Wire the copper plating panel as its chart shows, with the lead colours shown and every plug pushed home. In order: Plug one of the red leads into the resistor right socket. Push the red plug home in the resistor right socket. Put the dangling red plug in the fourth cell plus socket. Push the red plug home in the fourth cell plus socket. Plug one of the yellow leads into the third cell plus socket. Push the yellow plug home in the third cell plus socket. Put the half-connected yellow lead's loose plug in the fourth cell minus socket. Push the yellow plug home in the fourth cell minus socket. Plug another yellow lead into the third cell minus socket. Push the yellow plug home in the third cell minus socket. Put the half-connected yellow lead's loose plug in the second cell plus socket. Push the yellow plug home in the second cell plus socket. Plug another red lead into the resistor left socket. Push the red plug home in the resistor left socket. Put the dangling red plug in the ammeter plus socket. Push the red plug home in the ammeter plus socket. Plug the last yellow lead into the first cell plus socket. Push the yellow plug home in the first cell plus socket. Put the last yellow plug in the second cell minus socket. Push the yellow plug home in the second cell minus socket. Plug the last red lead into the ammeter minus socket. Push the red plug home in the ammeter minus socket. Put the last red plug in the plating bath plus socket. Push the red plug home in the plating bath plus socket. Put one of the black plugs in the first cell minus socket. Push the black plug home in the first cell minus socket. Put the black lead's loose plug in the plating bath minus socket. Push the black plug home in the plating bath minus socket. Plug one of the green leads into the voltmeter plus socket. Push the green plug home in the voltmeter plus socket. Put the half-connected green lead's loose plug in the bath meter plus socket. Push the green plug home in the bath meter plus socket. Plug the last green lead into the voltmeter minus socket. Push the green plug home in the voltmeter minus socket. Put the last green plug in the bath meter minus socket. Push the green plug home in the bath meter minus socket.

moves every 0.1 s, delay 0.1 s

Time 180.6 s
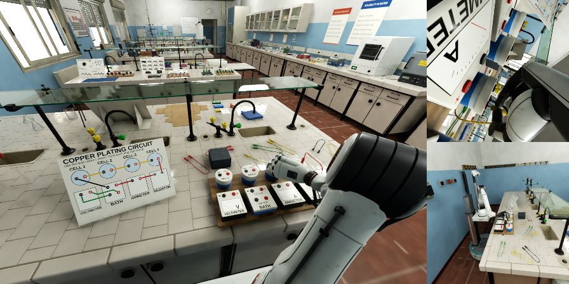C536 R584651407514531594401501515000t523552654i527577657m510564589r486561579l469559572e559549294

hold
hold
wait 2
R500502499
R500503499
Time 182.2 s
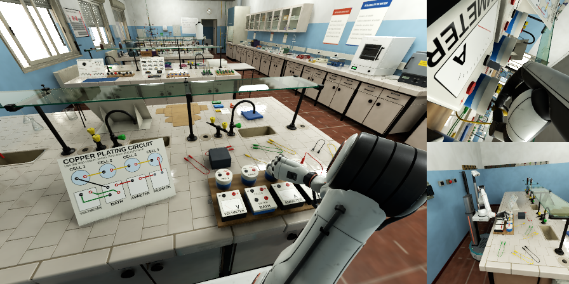C536 R584652407514531594401501515000t522552654i526577657m510564589r486561579l469559572e559550295

R500497500t500498500i500502500
R500489500t500497500i500502500
R500481499t500497500i500503500
R499478498t500497500i499503500
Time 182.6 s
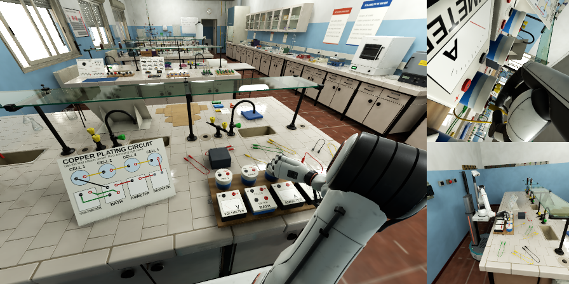C536 R584647407514531594401502515003t522548654i526581657m510564589r486561579l469559572e557548292

R499479498t501500500i499504500m500499504r500499502l500499502
R500487499m500498509r500495505l501496504
Rt502501500m499498511r500497508l501498507
Rm499500508r500499505l501499505
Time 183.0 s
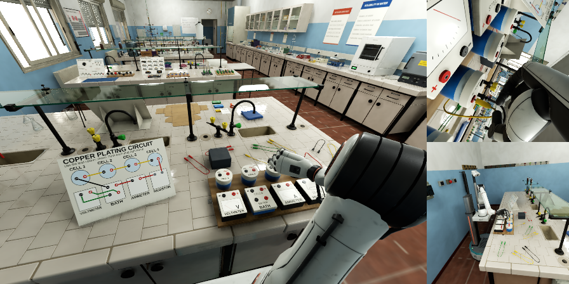C536 R584642407514531594401502515003t523549654i525584657m509562598r486557585l469556577e554547290

Rm499500506r500500503l501500503
Rt500503500i500496499m500500505r500500507l501499506
Rt500505500i500494499
R499500499
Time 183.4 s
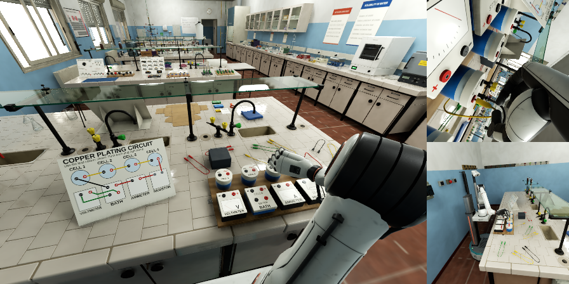C536 R584643407514531594401502515000t524552654i526580657m509561605r486557593l470555584e554547290

Rt500504500i500495500r500500501
R499500499i500495500
R500502499t500503500i500495500
R500504499t500503500i500496500
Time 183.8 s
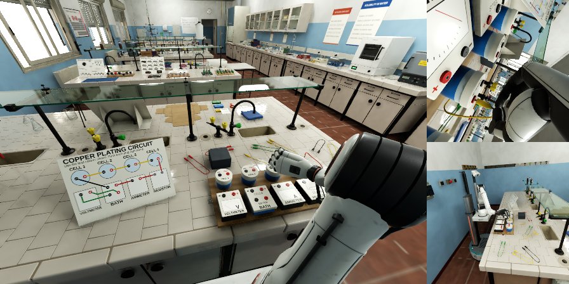C536 R584643407514531594401502515000t524555654i526576657m509561605r486557594l470555585e555547290

R500504499t500504500
R499504500t500500499i500498499
R499505500t501503498i501495497m500500498r500500498l500501498
R499506499t502507496i502492495m500499495r500500496l501500496
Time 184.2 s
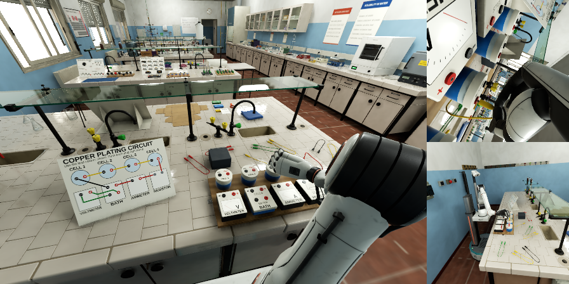C536 R584645407514530594401501515000t524557654i526575657m509561605r486557593l470555584e555547291

R500508499t502509496i502490495r500500496l501501496
R500510499m500500495r500500496l501501496
R499510500m500500495r500500496l501501496
R499510500r500501496
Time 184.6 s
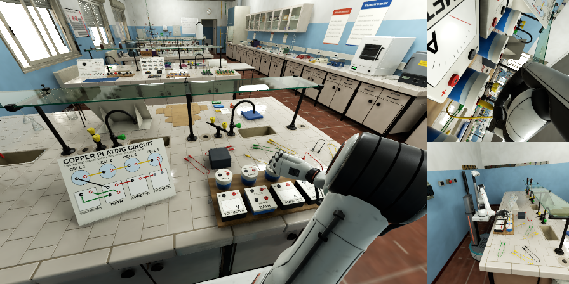C536 R584646407514530594401501515000t524557654i527574657m509561598r486557587l470557579e556548292

R500512500m500500496r500501496l500501497
R500514500m500500496r500501496l500501497
R500500501500500500500m500500496r499501496l500501497
Rm500501497r499501497l500501497
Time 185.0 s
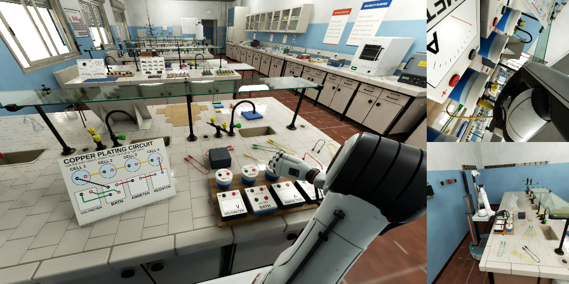C536 R585646407514530594401501515000t524557654i527574657m509561593r486558582l470558575e556548292

Rm500501497r499501497
Rm500502498r500502498l500501499
Rm500502498l500501499
Rr500502499
R500500500
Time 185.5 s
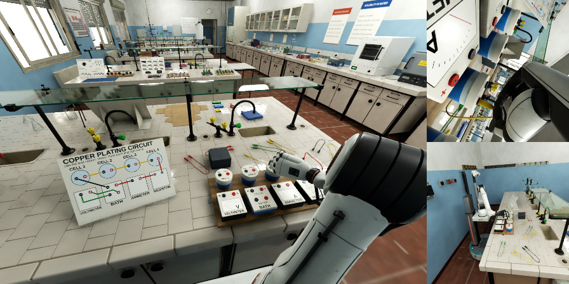C536 R584646407514530594401501515000t524557654i527574657m509564589r486561579l469560572e556548291

R500499500
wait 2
Rt501507496i501493495m500500501r500500501l501499501
Rt501499499i500502498m500500503r500497504l502497503
Rt500490500i498512499m500498509r500499507l501497506
Rt500487501i498515500m499498514r500498508l501497511
Rt500489501
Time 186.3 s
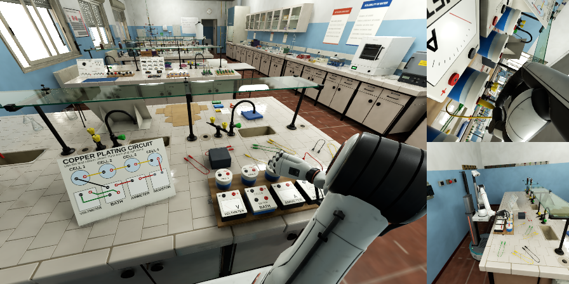C536 R585645407514530594401501515003t524549654i525585656m509562599r486559587l470556579e556548291

Rm500500507r500500503
Rr500500503
hold
Rr500500503
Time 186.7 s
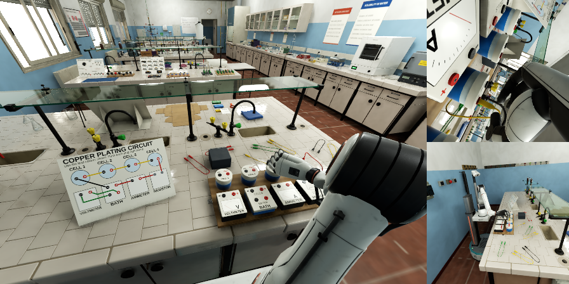C536 R584645407514530594401501515011t525544655i525590657m509561605r486558592l470555584e556548291

Rr500499502
R499498496r500499502
R499497489
R497495479
R495492469
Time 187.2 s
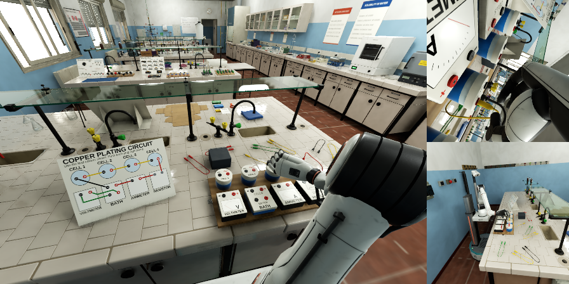C536 R584645404515530594401501515011t525544655i525590657m509561605r486557594l470555584e554546288

R493482462500498499500
R491469457499496496500
R490460468498490492500
R492456492497483486500
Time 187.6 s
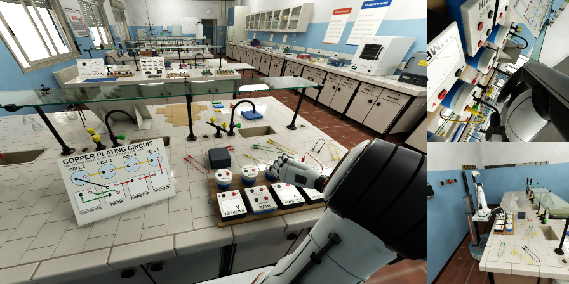C536 R581634387512529595401506511011t525544655i525590657m509561605r486557594l470555584e542542275

R495457511496480481500
R496459519495479478500
R495463522495479476500
R495468523496480474500
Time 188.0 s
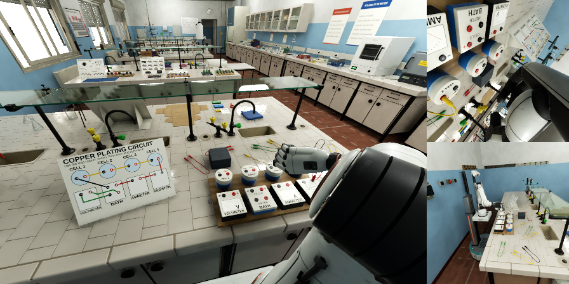C536 R577615392491535593411539476011t525544655i525590657m509561605r486557594l470555584e539541275

R495476523498479473500
R495486524500478473500
R496495524502478474500
R495501524503477474500
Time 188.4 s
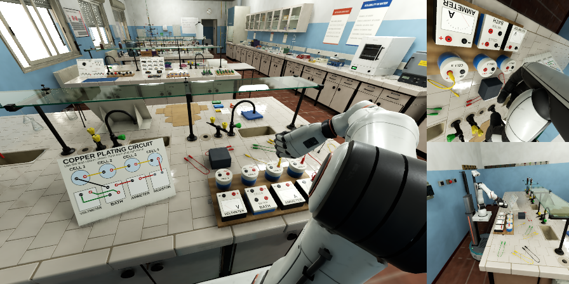C536 R574609403476543587446569451011t525544655i525590657m509561605r486557594l470555584e542542281

R495504524503476475500
R495504524503475475500
R495504523503475476500
R494504523503475477500
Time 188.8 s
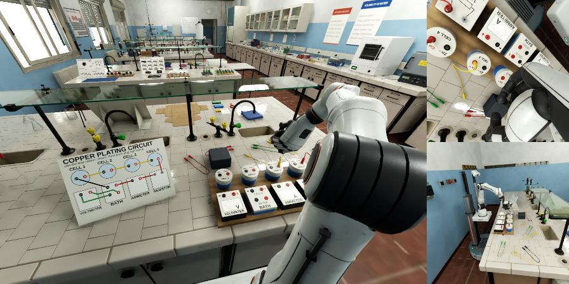C536 R571611413461551577497582444011t525544655i525590657m509561605r486557594l470555584e543544289

R494504524503474476500
R494503524503474476500
R493503524502474477500
R493504524502474477500
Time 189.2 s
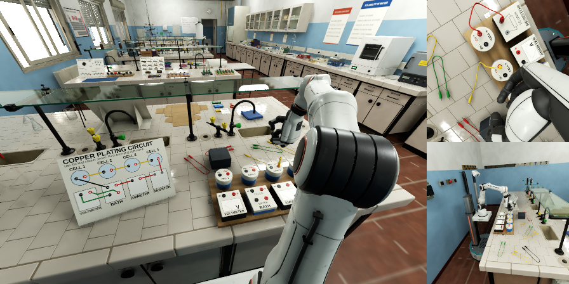C536 R568614423452564560548576456011t525544655i525590657m509561605r486557594l470555584e543547298

R493505524502474477500
R493507524502474477500
R492514523502475477500
R492523522502476477500
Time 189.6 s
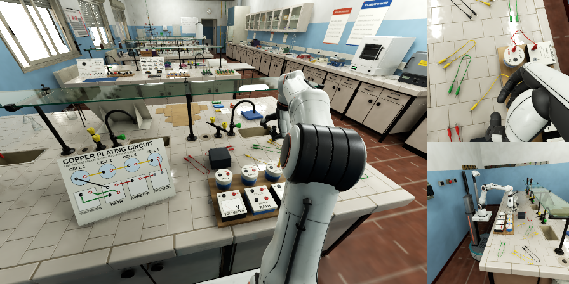C536 R566618431455578544580557481011t525544655i525590657m509561605r486557594l470555584e540550305

R493531521503477478500
R493536520504478479500
R492540518504478481500
R492542517504478483500
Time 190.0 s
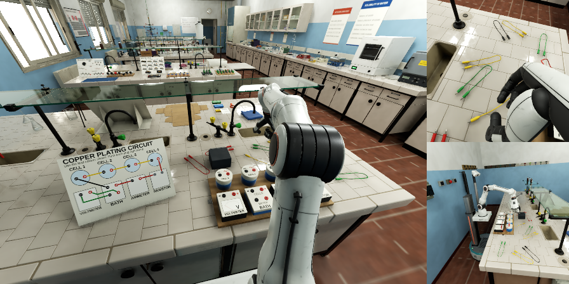C536 R563635442470590531595524521011t525544655i525590657m509561605r486557594l470555584e537551309

R494545515504480486500
R494551513503482489500
R496551508503487492500
R498547503503493496500
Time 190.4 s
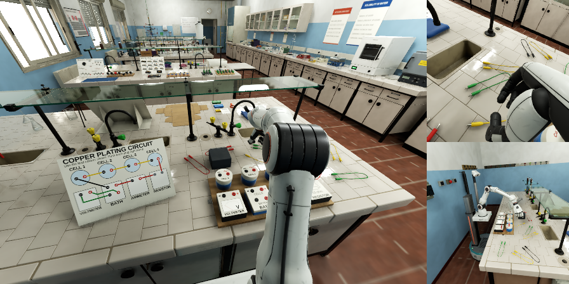C536 R561654447478594526589508546011t525544655i525590657m509561605r486557594l470555584e537555315

R499539499502497499500
R500531498501499500500
R500520498
R500508498
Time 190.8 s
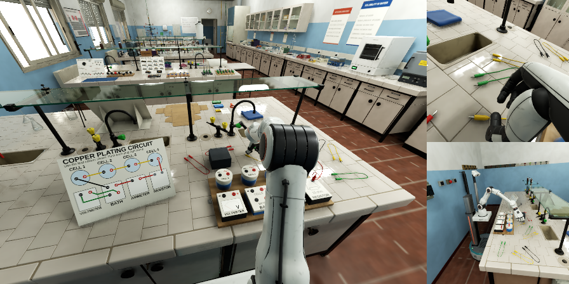C536 R560670448479594526586505551011t525544655i525590657m509561605r486557594l470555584e537558320

hold
R500499498
hold
R497504502
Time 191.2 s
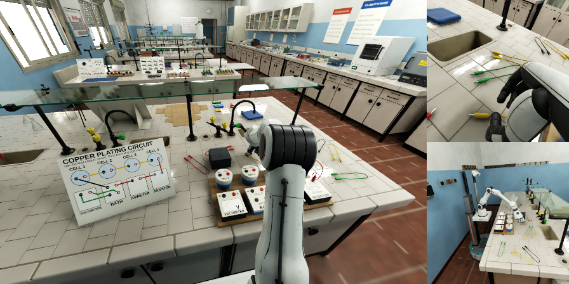C536 R560671448479594527586505551011t525544655i525590657m509561605r486557594l470555584e537558320

R492512506
R489518509
R489519508501501501500
R491515506
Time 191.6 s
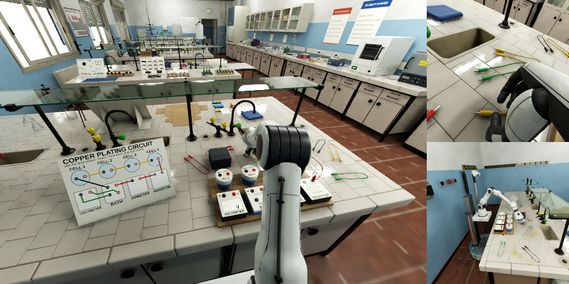C536 R556678451478594527586506550011t525544655i525590657m509561605r486557594l470555584e536562325

R494511503
R497506501
R499501500
hold
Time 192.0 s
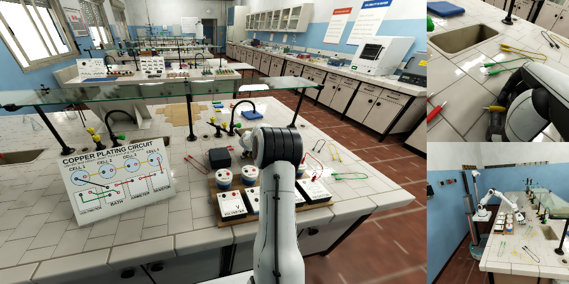C536 R554682452478594527587506550011t525544655i525590657m509561605r486557594l470555584e536564327

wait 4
R500499498
hold
hold
hold
R501500499
R501501499
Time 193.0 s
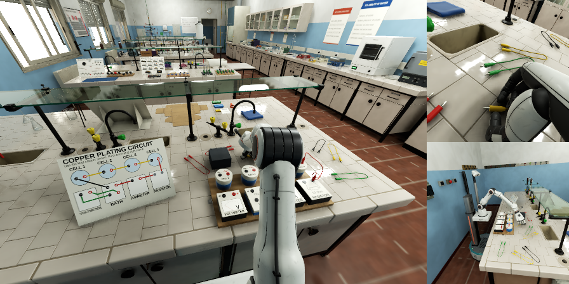C536 R554682452478594528587506550011t525544655i525590657m509561605r486557594l470555584e536564327

R500502499
R500502499
R500504499
R500499499
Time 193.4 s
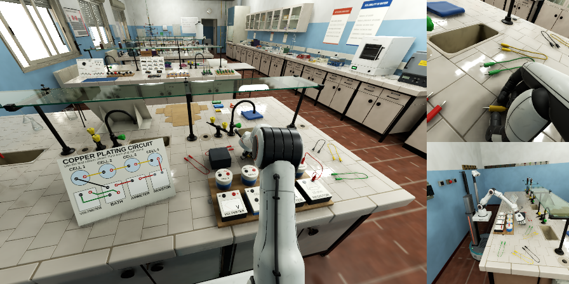C536 R554682452478594528587505550010t525544655i525589656m509561605r486557594l470555584e536565327

hold
Ri500500501
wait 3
Rt500505500i501495500
hold
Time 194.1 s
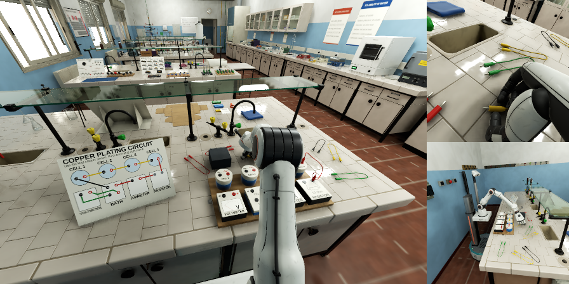C536 R554682452478594528587506550010t525544655i525589657m509561605r486557594l470555584e536564327

R499499499i500495500
Rt500503500i500495500
Ri500495500
Rt500503500i501495500
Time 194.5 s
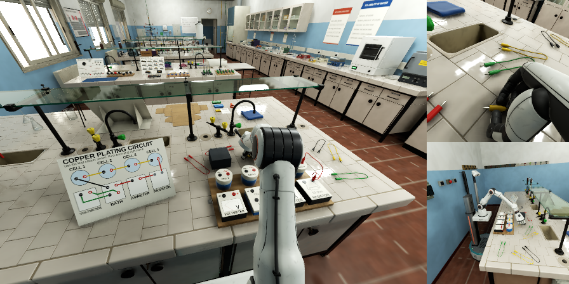C536 R554682452478594528587506550001t525549655i526582657m509561605r486557594l470555584e536564327

Rt500504500i501495500
R500500499t500500499i500499499
Rt500503497i500497497m500500498r500500498l500501498
R500501499t501507496i501494496m500499495r500500496l501500496
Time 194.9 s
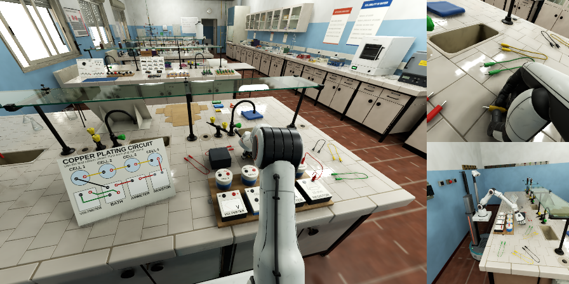C536 R554682452478594528587506550000t525550655i526579657m509562605r486557594l470555584e536564327

Rt501508497i502493497r500500496l501501496
Rt501508497i501493497m500500495r500500496l501501496
R500500499m500500495r499500496l501501496
Ri501493497m500500495r499500496l500501497
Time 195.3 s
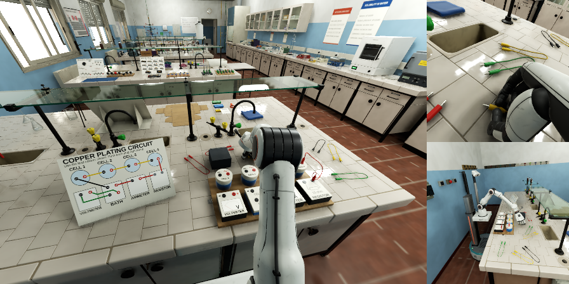C536 R554682452478594528587506550000t525552654i526578656m509561599r486557588l470557579e536564327

R500501499m500500496r500501496l500501497
Rm500500496r500501496l500501497
Rt500508497m500500496r500501496l500501497
hold
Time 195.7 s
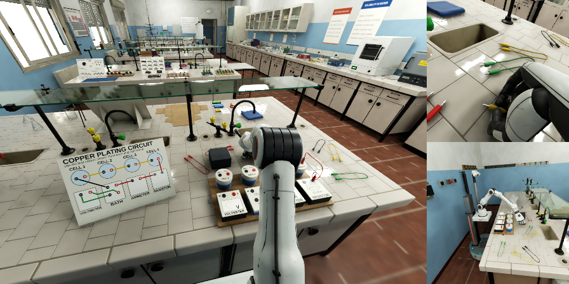C536 R554682452478594528587506550000t525552654i527578656m510561592r486558582l470558574e536564327

Rm500502498r499502498l500501498
hold
Rm500502498r500502498l500501499
R501497499
R502491500
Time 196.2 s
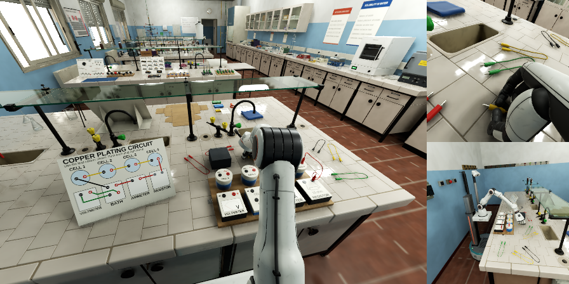C536 R554682452478594527587506550000t525552654i527578656m510564589r486560580l469560572e536564327

R503482500
R504472499500500499500
R507460497
R512447495501499499500
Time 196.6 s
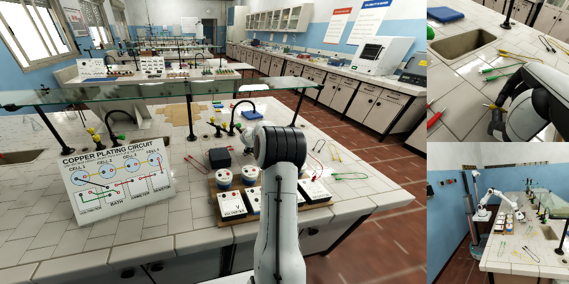C536 R557668452479594528587504550000t525552654i527578656m510564589r486560579l469560572e536560322

R515437493501498499500
R515435490500497499500
R514436487500498501500
R515437482501501504500
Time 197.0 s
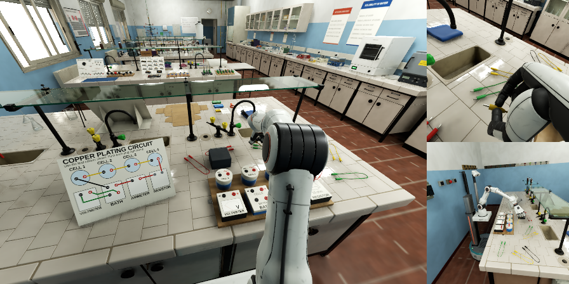C536 R564640448478593529585504552000t525552654i527578656m510564589r486560579l469560572e537552310

R515445481501507509500
R516463482501516516500
R516481484500523522500
R516490485499526524500
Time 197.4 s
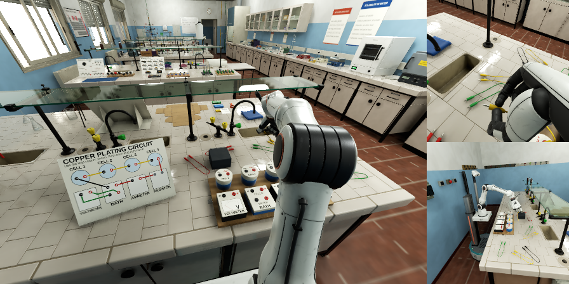C536 R570625441464585538592526528000t525552654i527578656m510564589r486560579l469560572e539548302

R516494486499526524500
R515496487499526524500
R515497486499526524500
R514496486498526524500
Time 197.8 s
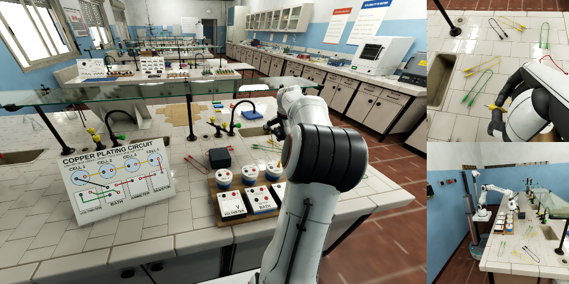C536 R575623437455572552584555496000t525552654i527578656m510564589r486560579l469560572e543549302

R514496486498526524500
R514496486498526525500
R514497486498525525500
R514497486498524526500
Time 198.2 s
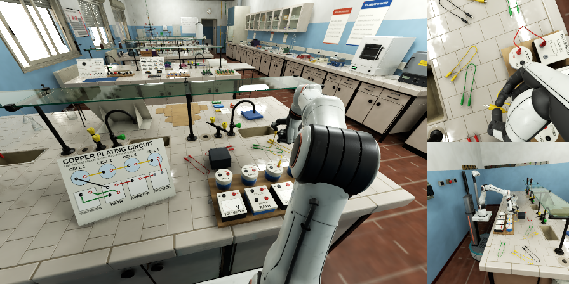C536 R582620432456555571545582464000t525552654i527578656m510564589r486560579l469560572e547549301

R513498486498524527500
R513499486497524527500
R513502486497523527500
R513504486498522527500
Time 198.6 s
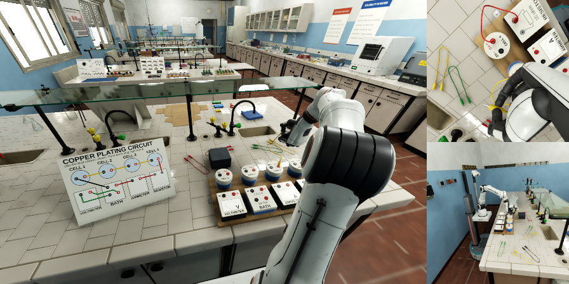C536 R588620427465542584494588453000t525552654i527578656m510564589r486560579l469560572e552550300

R512507486498521527500
R512508487498521528500
R512508487498522528500
R512507487498521527500
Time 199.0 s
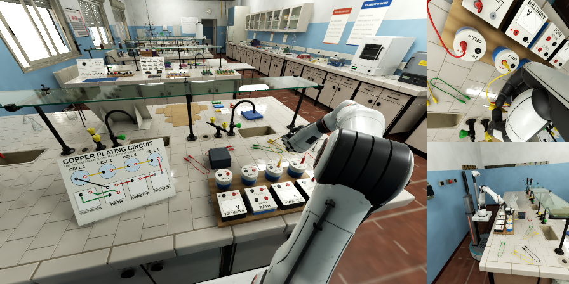C536 R595622422480534592444573461000t525552654i527578656m510564589r486560579l469560572e557550298

R511507487498521527500
R511507488498521528500
R511507488498520528500
R511507488499520527500
